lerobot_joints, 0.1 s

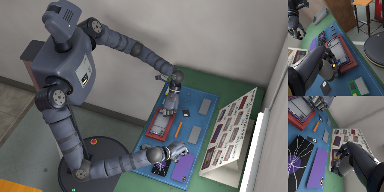R joints 32 34 -35 87 67 -49 -57, 622 -160 106, 43 5 -90, 32 92 21, 8, tips 17 31 106, 18 63 108, 7 44 74, -9 40 66, -21 39 59. L joints 35 30 -44 83 79 -77 -65, 489 122 40, -4 0 -100, 8 100 0, 6, tips 18 -32 106, 18 -61 108, 6 -44 67, -10 -42 59, -21 -41 54. Torso joints 824. Camera 719 -955 1548, -20 60 -78, 96 26 -5
{"right_j1.pos": 32.3, "right_j2.pos": 33.7, "right_j3.pos": -34.6, "right_j4.pos": 87.3, "right_j5.pos": 66.7, "right_j6.pos": -48.7, "right_j7.pos": -56.9, "right_grip.pos": 8, "right_thumb_x.pos": 17.3, "right_thumb_y.pos": 30.8, "right_thumb_z.pos": 106.3, "right_index_x.pos": 17.7, "right_index_y.pos": 62.9, "right_index_z.pos": 108.2, "right_middle_x.pos": 6.6, "right_middle_y.pos": 43.8, "right_middle_z.pos": 74.0, "right_ring_x.pos": -9.4, "right_ring_y.pos": 39.9, "right_ring_z.pos": 66.1, "right_little_x.pos": -20.9, "right_little_y.pos": 38.9, "right_little_z.pos": 59.3, "left_j1.pos": 35.5, "left_j2.pos": 30.2, "left_j3.pos": -44.2, "left_j4.pos": 82.9, "left_j5.pos": 78.7, "left_j6.pos": -77.5, "left_j7.pos": -64.5, "left_grip.pos": 6, "left_thumb_x.pos": 17.9, "left_thumb_y.pos": -32.0, "left_thumb_z.pos": 106.4, "left_index_x.pos": 18.0, "left_index_y.pos": -60.8, "left_index_z.pos": 107.6, "left_middle_x.pos": 6.4, "left_middle_y.pos": -44.4, "left_middle_z.pos": 66.8, "left_ring_x.pos": -10.3, "left_ring_y.pos": -42.0, "left_ring_z.pos": 59.4, "left_little_x.pos": -21.4, "left_little_y.pos": -41.0, "left_little_z.pos": 53.9, "t1.pos": 824.3}

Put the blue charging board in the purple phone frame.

{"right_j1.pos": 32.3, "right_j2.pos": 33.7, "right_j3.pos": -34.6, "right_j4.pos": 87.3, "right_j5.pos": 66.7, "right_j6.pos": -48.7, "right_j7.pos": -56.9, "right_grip.pos": 8, "right_thumb_x.pos": 17.3, "right_thumb_y.pos": 30.9, "right_thumb_z.pos": 106.3, "right_index_x.pos": 17.2, "right_index_y.pos": 63.2, "right_index_z.pos": 108.0, "right_middle_x.pos": 5.7, "right_middle_y.pos": 43.3, "right_middle_z.pos": 73.7, "right_ring_x.pos": -9.5, "right_ring_y.pos": 40.0, "right_ring_z.pos": 66.1, "right_little_x.pos": -20.7, "right_little_y.pos": 38.8, "right_little_z.pos": 59.3, "left_j1.pos": 35.6, "left_j2.pos": 30.0, "left_j3.pos": -44.2, "left_j4.pos": 82.5, "left_j5.pos": 78.6, "left_j6.pos": -77.6, "left_j7.pos": -64.0, "left_grip.pos": 2, "left_thumb_x.pos": 17.9, "left_thumb_y.pos": -34.1, "left_thumb_z.pos": 105.3, "left_index_x.pos": 18.2, "left_index_y.pos": -57.9, "left_index_z.pos": 106.3, "left_middle_x.pos": 6.4, "left_middle_y.pos": -44.4, "left_middle_z.pos": 66.9, "left_ring_x.pos": -10.5, "left_ring_y.pos": -42.1, "left_ring_z.pos": 59.3, "left_little_x.pos": -20.9, "left_little_y.pos": -41.0, "left_little_z.pos": 54.0, "t1.pos": 824.3}
